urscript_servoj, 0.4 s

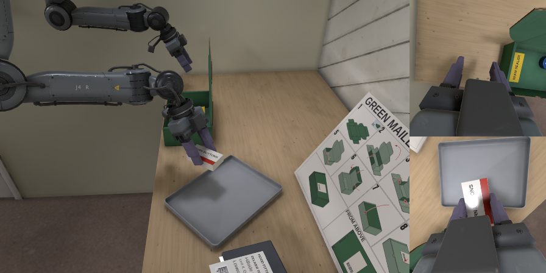R joints -16 24 -13 101 25 -68 50, 389 -399 929, 31 -38 -87, -80 -60 -2, 49. L joints -5 7 -19 100 -5 -64 10, 471 126 962, 46 -12 -88, -27 -96 0, 57. Torso joints 661. Base. Camera 230 -1010 1455, 21 78 -59, 96 -28 -3
servoj([-0.2794, 0.4129, -0.2213, 1.7622, 0.4412, -1.1823, 0.8729]) # right
rq_move(121) # right
servoj([-0.0954, 0.1193, -0.3283, 1.7377, -0.0817, -1.1170, 0.1722]) # left
rq_move(100) # left
set_torso([0.661])
set_base([0.000, 0.000, 0.0000])

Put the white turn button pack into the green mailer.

servoj([-0.3675, 0.5279, -0.4891, 1.9441, 0.5156, -1.0691, 0.7169]) # right
rq_move(149) # right
servoj([-0.0930, 0.1200, -0.3286, 1.7366, -0.0807, -1.1167, 0.1719]) # left
set_base([0.000, 0.000, 0.0002])
